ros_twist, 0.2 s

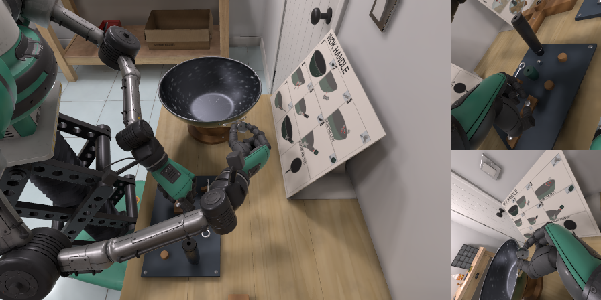R 496 -214 201, 3 100 -7, 98 -4 -20, 10, tips 15 29 124, 15 64 126, 7 45 63, -10 43 56, -22 42 51. L 314 -258 12, 0 0 -100, -63 77 0, 8, tips 18 -31 106, 18 -63 107, 7 -43 74, -10 -40 66, -22 -39 60. Base. Camera 341 -603 646, 17 60 -78, 96 -29 -1

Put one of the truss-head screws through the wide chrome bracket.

right_twist: {linear: {x: 0.000, y: 0.000, z: 0.000}, angular: {x: 0.00, y: 0.00, z: 0.00}}
right_gripper: {position: 0.000}
right_thumb: {thumb_x: 0.000, thumb_y: 0.000, thumb_z: 0.000}
right_index: {index_x: 0.000, index_y: 0.000, index_z: 0.000}
right_middle: {middle_x: 0.000, middle_y: 0.000, middle_z: 0.000}
right_ring: {ring_x: 0.000, ring_y: 0.000, ring_z: 0.000}
right_little: {little_x: 0.000, little_y: 0.000, little_z: 0.000}
left_twist: {linear: {x: -0.001, y: 0.001, z: -0.008}, angular: {x: 0.00, y: 0.00, z: 0.00}}
left_gripper: {position: 0.008}
left_thumb: {thumb_x: 0.000, thumb_y: 0.000, thumb_z: 0.000}
left_index: {index_x: 0.000, index_y: 0.000, index_z: 0.000}
left_middle: {middle_x: 0.000, middle_y: 0.000, middle_z: 0.000}
left_ring: {ring_x: 0.000, ring_y: 0.000, ring_z: 0.000}
left_little: {little_x: 0.000, little_y: 0.000, little_z: 0.000}
cmd_vel: {linear: {x: 0.000, y: 0.000}, angular: {z: 0.00}}
